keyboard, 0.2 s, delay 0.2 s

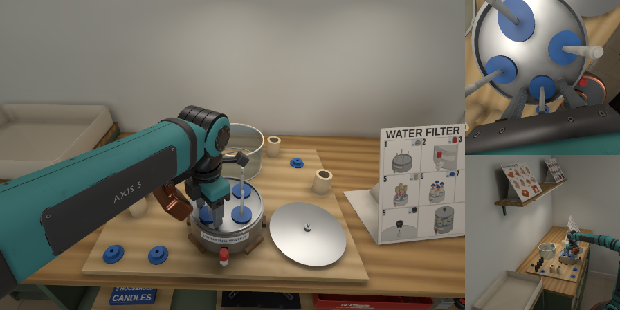R -54 463 380, 0 100 -1, 62 0 -79, 64. Camera 573, 0 61 79, 100 -1 0

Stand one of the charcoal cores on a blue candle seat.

> a1 r43 w2
